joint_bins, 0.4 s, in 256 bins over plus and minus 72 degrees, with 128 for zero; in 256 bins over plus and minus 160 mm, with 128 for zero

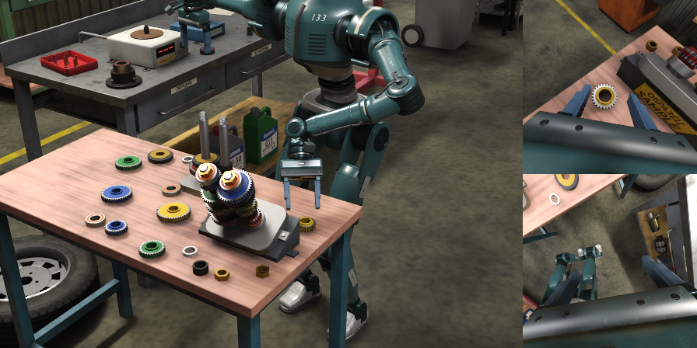R joints 109 89 -81 132 -70 110 -133, 279 -348 302, -1 0 -100, 0 -100 0, 110. L joints 74 55 -104 108 -151 85 117, 497 359 66, 47 53 -70, 75 -66 0, 66. Torso joints 415. Base. Camera 1636 1449 985, -60 -66 -46, -73 68 -2

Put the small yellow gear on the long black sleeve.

128 128 128 128 128 128 128 255 125 126 124 120 124 120 131 153 128 128 128 128
